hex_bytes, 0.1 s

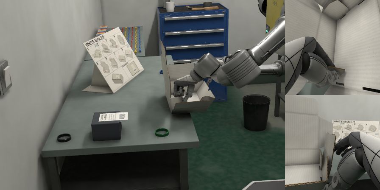R 241 622 1854, -65 66 -38, -76 -51 40, 96, tips 9 -5 134, 25 107 136, 7 107 135, -11 108 131. L 130 666 1629, -30 93 -20, 61 2 -79, 0, tips 17 -41 133, 18 -53 134, 7 -48 68, -11 -47 60. Base. Camera 1580, -2 35 94, 100 6 0

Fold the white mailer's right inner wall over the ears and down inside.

80C80E80D7FD7F380B1AF80A81D7FD7FE7E48007FF7CF7FD8007D88008027FD7FF800800800FFF800800800800800800800800800800800800800800800
